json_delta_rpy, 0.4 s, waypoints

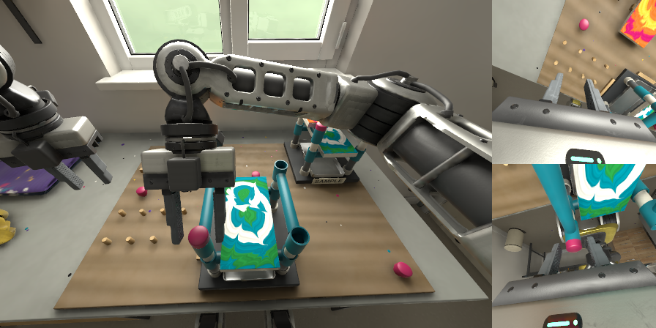R 223 62 227, -58 0 -82, 0 -100 0, 50. L 344 300 210, 0 0 -100, 25 -97 0, 42. Base. Head -2 45. Camera 121 -3 465, 71 -3 -71, -4 -100 0

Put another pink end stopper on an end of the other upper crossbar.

{"right": {"position": {"x": -0.1, "y": -1.0, "z": 18.9}, "rotation": {"roll": 0.0, "pitch": -0.3, "yaw": 0.0}}, "left": {"position": {"x": 1.9, "y": -5.1, "z": 18.1}, "rotation": {"roll": 0.1, "pitch": 0.3, "yaw": -0.3}, "grip": 0.45}}
